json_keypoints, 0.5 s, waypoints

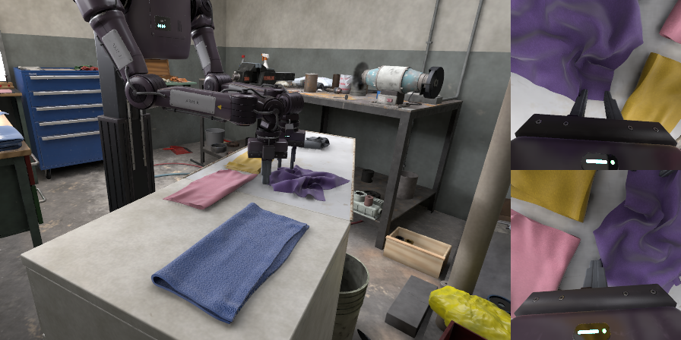R 542 -72 815, 0 0 -100, 86 52 0, 0. L 540 89 814, 0 0 -100, -95 -30 0, 30. Base. Camera 906 -868 1160, -42 84 -34, 89 46 4
{"right": {"points": [541.8, -71.9, 934.8, 533.4, -77.2, 814.8, 550.5, -66.8, 814.8]}, "left": {"points": [540.4, 88.6, 933.7, 516.3, 81.6, 813.7, 564.3, 96.8, 813.7]}, "base": [0.0, 0.0, 0.000]}

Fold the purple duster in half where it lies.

{"right": {"points": [543.3, -71.1, 931.0, 533.2, -77.5, 811.0, 553.8, -65.0, 811.1]}, "left": {"points": [540.1, 88.9, 931.9, 517.3, 82.2, 811.9, 562.4, 96.6, 811.9]}}
